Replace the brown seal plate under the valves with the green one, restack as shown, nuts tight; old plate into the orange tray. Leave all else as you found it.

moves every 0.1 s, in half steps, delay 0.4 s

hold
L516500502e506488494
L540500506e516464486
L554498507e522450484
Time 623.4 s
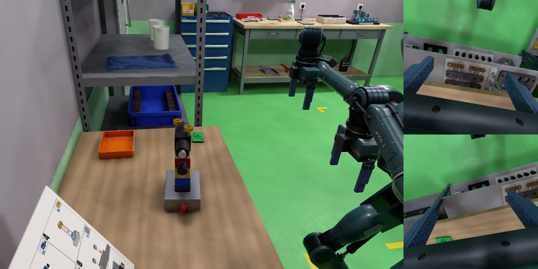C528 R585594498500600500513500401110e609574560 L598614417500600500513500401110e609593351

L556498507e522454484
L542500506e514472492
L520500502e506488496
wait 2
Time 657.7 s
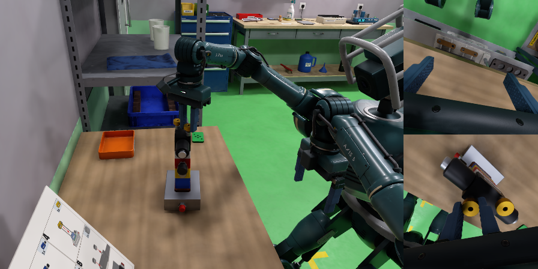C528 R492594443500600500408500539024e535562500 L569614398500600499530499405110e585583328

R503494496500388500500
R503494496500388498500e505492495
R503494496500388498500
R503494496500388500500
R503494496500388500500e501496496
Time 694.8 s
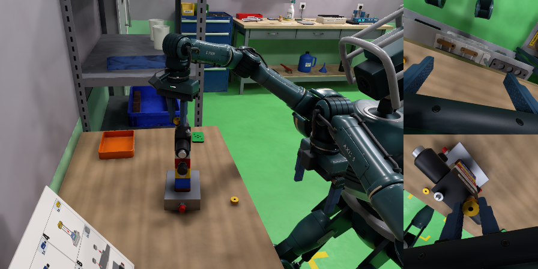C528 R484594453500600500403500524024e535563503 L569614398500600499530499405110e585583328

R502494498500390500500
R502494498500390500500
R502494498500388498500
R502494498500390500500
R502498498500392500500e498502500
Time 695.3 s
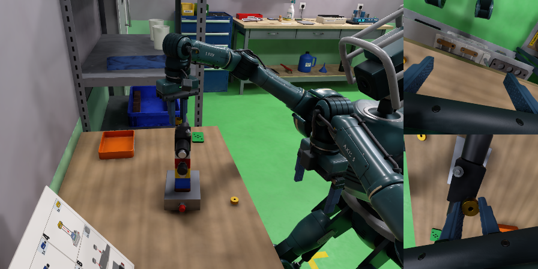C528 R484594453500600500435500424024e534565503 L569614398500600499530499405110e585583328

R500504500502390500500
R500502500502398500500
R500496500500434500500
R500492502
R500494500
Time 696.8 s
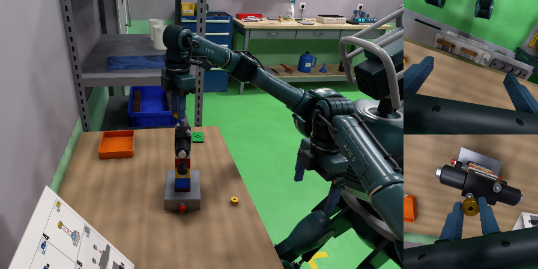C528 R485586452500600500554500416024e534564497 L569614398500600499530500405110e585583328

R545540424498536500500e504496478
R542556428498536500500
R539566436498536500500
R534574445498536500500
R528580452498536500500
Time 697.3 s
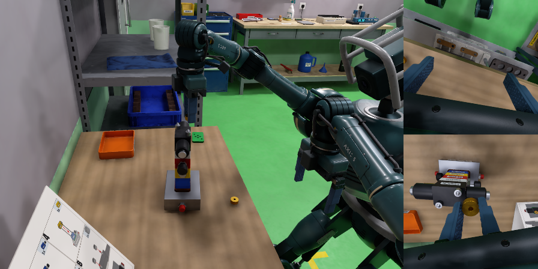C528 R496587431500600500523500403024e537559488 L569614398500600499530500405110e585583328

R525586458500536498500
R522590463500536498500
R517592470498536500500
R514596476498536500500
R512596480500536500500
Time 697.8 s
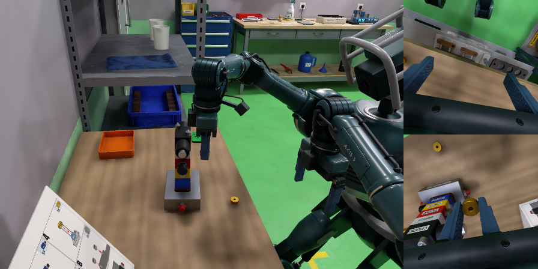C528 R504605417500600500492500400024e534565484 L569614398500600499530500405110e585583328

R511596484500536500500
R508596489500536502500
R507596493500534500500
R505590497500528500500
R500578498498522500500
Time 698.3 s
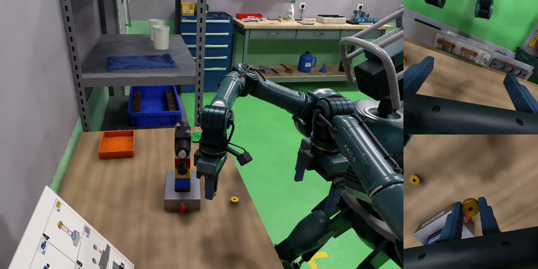C528 R508633409500600500457500410024e530574481 L569614398500600500530500405110e585583328

R500556500498512500500
R500534500
R502512500
R502504500e501496496
hold
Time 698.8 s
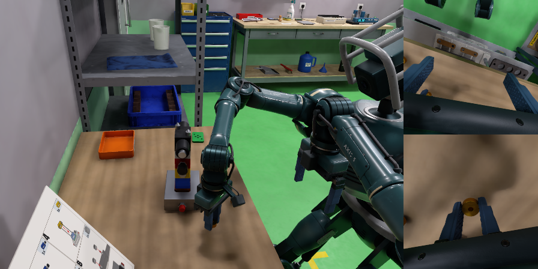C528 R509655408500600500437500422024e527584479 L569614398500600499530500405110e585583328

hold
R500502500
R500500500500500500514
R500500500500500500512
hold
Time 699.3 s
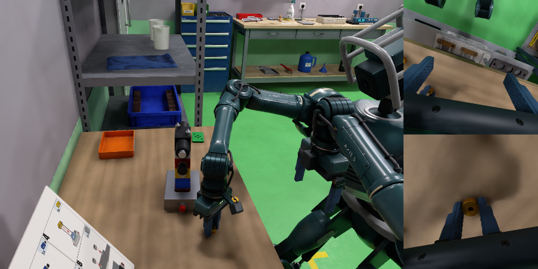C528 R509656408500600500437499422024e528583479 L569614398500600499530500405110e585583328

R500498500
R500492500
R500466500500502500500
R498436502500508500500
R497410506500514500500
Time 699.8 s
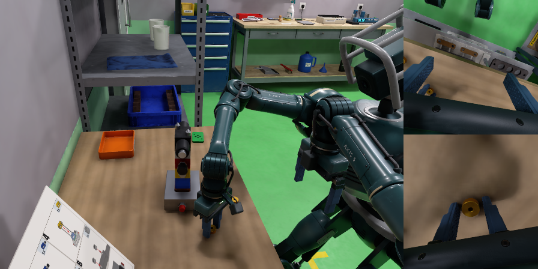C528 R509657408500600500437500422036e528583479 L569614398500600499530500405110e585583328

R494398509500520500500
R491394515500524500500
R488394520502526500494e520448513
R486396526502524500500e522450514
R483396530500524500500e520456515
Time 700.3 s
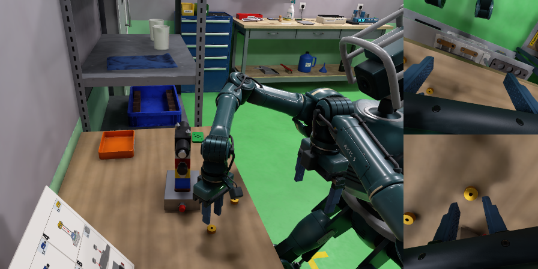C528 R509639409500600499430499429036e530575481 L569614398500600499530500405110e585583328

R480400537500524498500e519462517
R477406543500524498500
R473408552500524500500
R470416558502524500500
R464426569502524500500
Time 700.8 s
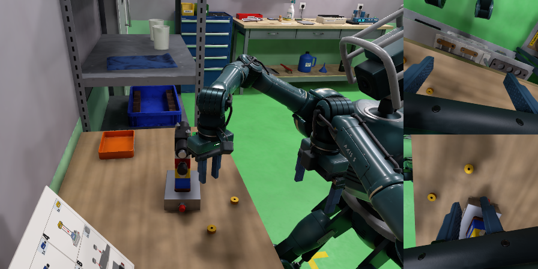C528 R505611417500600500416500446030e535563486 L569614398500600499530500405110e585583328

R461440575500524500500
R461460579500522500500
R466478569502518500500
R479492541502510500500
hold
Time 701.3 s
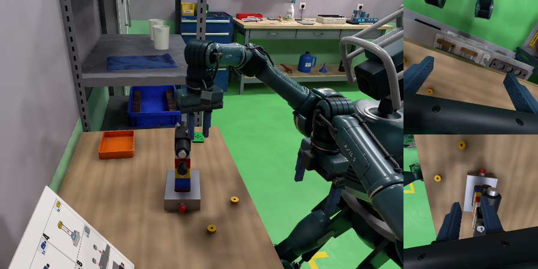C528 R497590434500600499406500466030e538557492 L569614398500600500530500405110e585583328

hold
R500500500
R500504500
R500520500
R500536500
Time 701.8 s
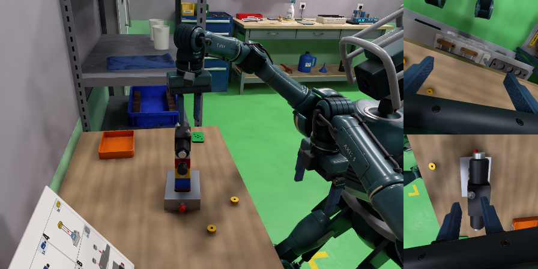C528 R492587443500600500403500475030e538557496 L569614398500600500530500405110e585583328

R500542502e497508518
R500540502
R500532500
R500524500
R500512500
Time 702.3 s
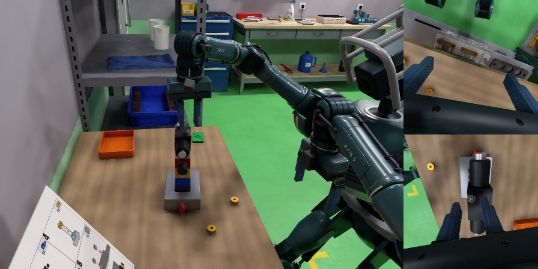C528 R492593443500600500403500474030e538558499 L569614398500600499530500405110e585583328

R500504500
hold
R500500500500500500470
hold
hold
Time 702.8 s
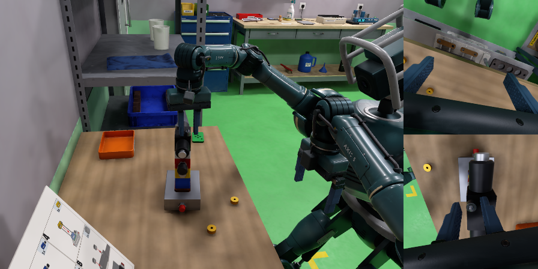C528 R492598443500600500403500475030e537560501 L569614398500600499530500405110e585583328

hold
hold
hold
hold
hold
hold
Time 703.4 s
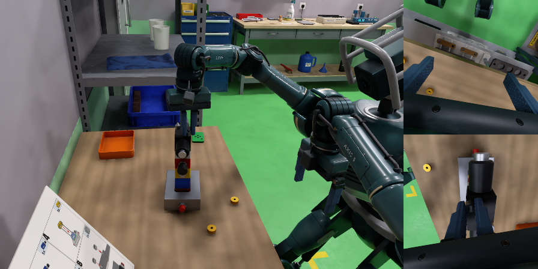C528 R492598443500600500403500475014e537560501 L569614398500600499530500405110e585583328

hold
R502500500
hold
hold
R502486500
R502472500
R502460500
R502460500
R502472500
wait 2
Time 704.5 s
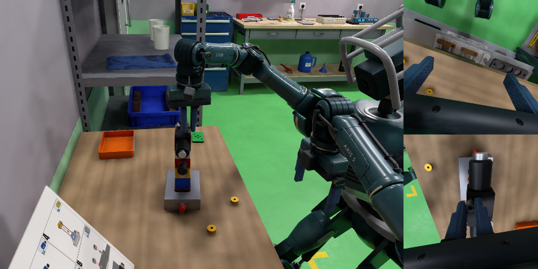C528 R492593443500600500403500475014e538559500 L569614398500600499530500405110e585583328

hold
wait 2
R501480508
R505460521
R512458549
R520476574500502500500
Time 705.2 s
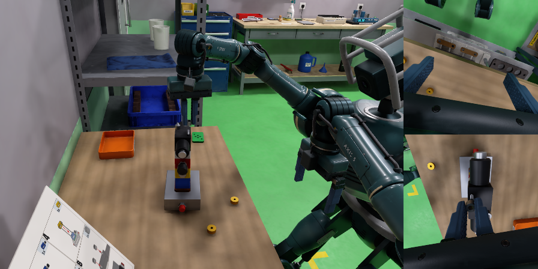C528 R492590444500600500403500474014e538557498 L569614398500600499530500405110e585583328

R523504593e523500595
R525530595
R523552591
R521564583500502500500
R520576576
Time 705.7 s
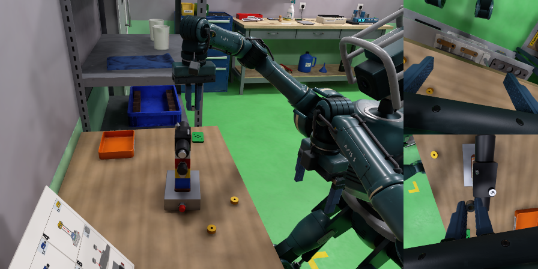C528 R496585461500600500403500475014e542555511 L569614398500600500530500405110e585583328

R519582568
R518588562e523548567
R515590555500502498500e523548559
R514592549e522550552
R513596545e521550546
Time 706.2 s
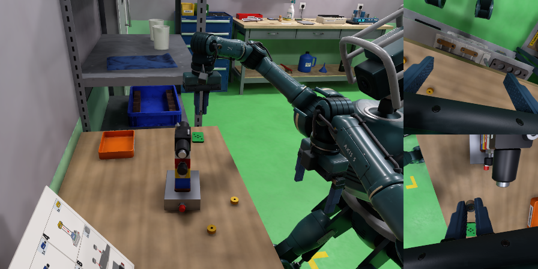C528 R502604481499600500403499476014e548566536 L569614398500600500530500405110e585583328

R511600542e521550542
R510600538e520548536
R509604530500502500500e517544529
R508602524
R506592515
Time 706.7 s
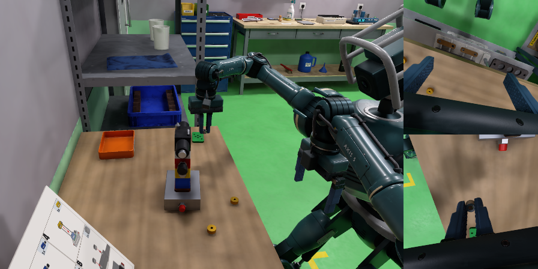C528 R505627493500600500403500477014e553580550 L569614398500600500530500405110e585583328

R503580509e499534506
R502558502
R500534500
R500514500
hold
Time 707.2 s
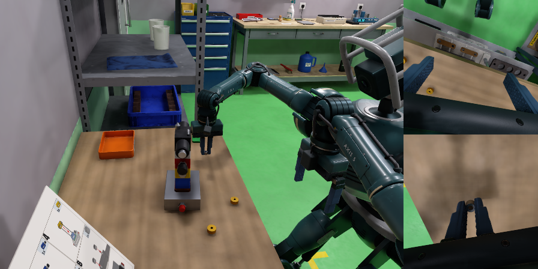C528 R506655499500600501402500478014e556590554 L569614398500600500530500405110e585583328

hold
hold
R500502500498500500517
hold
R500500500
hold
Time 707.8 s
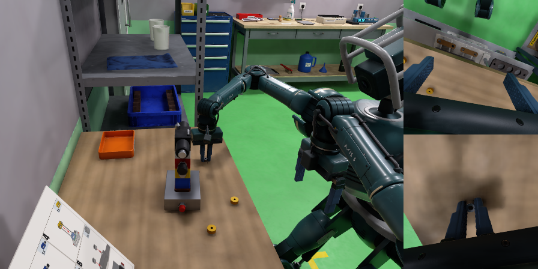C528 R506657499500600500402500478014e555591554 L570614398500600499530500405110e585583328

R500494500
R500470500
R498440498500502500500
R495416493502504500500
R492404487502506500500
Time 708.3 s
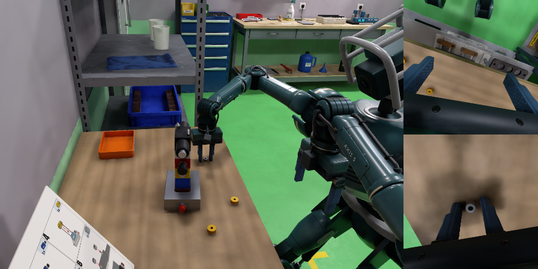C528 R506657499500600500402500478031e556592555 L569614398500600499530500405110e585583328

R488398478500506500500e487458480
R486400473500506500500
R483404467500506500500
R480408460500508500500
R475410455500506500500
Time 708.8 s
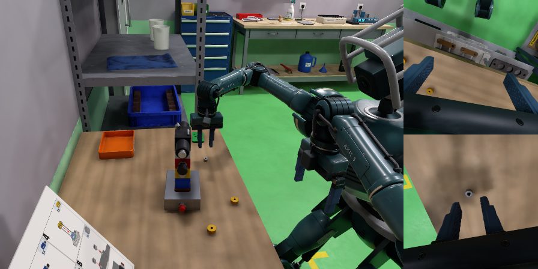C528 R505635496500600500402500482031e554585552 L569614398500600499530499405110e585583328

R474414451502506500500e473444441
R473418445500506500500
R469420440500506500500
R466428436500506500500
R464436427500506500500
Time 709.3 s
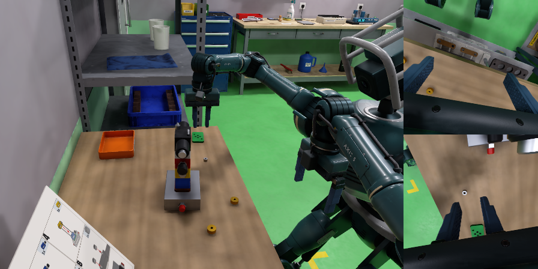C528 R499610485500600500401500487031e548572540 L569614398500600499530499405110e585583328

R462446423500506500500
R461456418500506500500
R460472422502506502500
R465484433502506502500
R478494460
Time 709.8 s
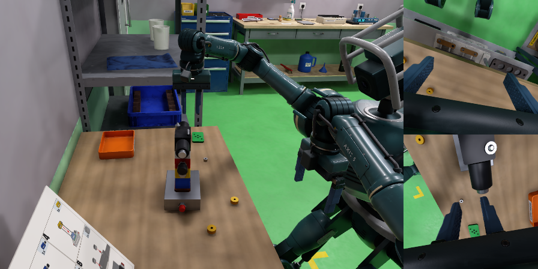C528 R491591467501600500400501493031e540561517 L569614398500600499530499405110e585583328

hold
hold
R500500500
R500502498
R500518500
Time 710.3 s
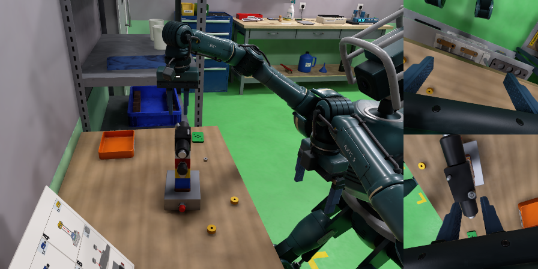C528 R484587453500600500400500497031e537560498 L569614398500600499530499405110e585583328

R498534502
R498542502
R500540500e497508520
R500532500498500500500e499504516
R500524500
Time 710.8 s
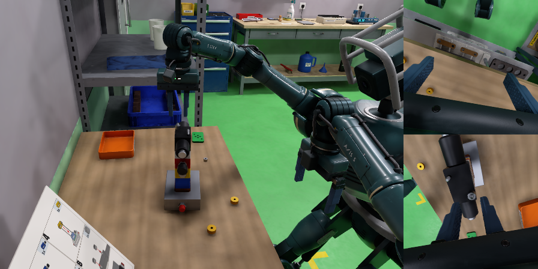C528 R484592453500600500400500497031e536561500 L569614398500600499530500405110e585583328

R500514500
hold
hold
R500500500500500500470
hold
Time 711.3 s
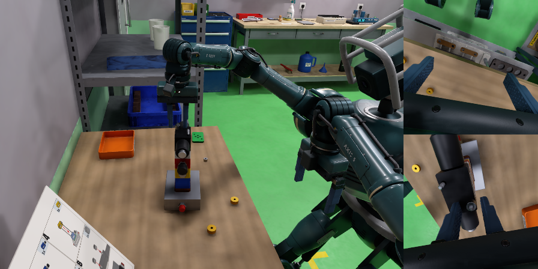C528 R484598453500600500400500497031e535563504 L569614398500600499530500405110e585583328

hold
hold
hold
hold
hold
hold
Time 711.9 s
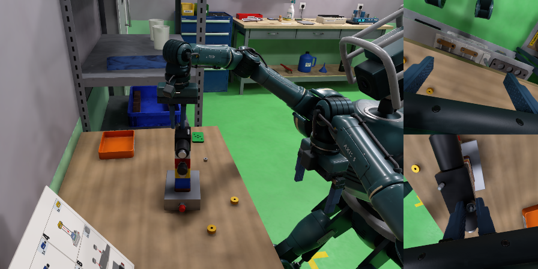C528 R484598453500600499400500497014e535563504 L569614398500600499530500405110e585583328

R500486500
R500472500
R500460500
R500460500
R500474498
hold
R500500500
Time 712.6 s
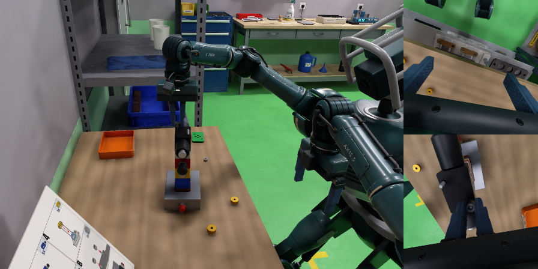C528 R484594453500600499400500497014e536561502 L569614398500600499530500405110e585583328

hold
R500496498
R502478490500498500500
R506462477500494500500
R513464447502490500500
R519478420502488500500
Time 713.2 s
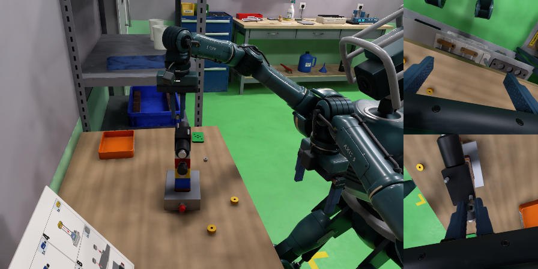C528 R484590453500600499400500497014e537560500 L569614398500600499530500405110e585583328

R524504405500488500500
R527528401500486500500
R526548407500486500500
R525562413498486500500
R521574420498486500500
